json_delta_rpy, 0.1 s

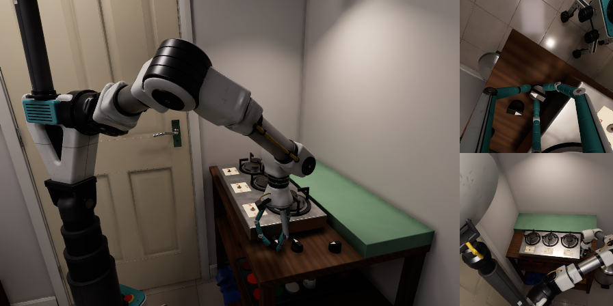R 128 -674 816, 0 1 -100, 81 58 1, 29, tips 0 -20 199, 18 11 199, -19 11 199. Base. Camera -526 -797 1335, 88 36 -32, 37 -93 -3

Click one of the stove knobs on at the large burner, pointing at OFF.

{"arm": {"position": {"x": 0.2, "y": 0.2, "z": 15.4}, "grip": 0.08}}
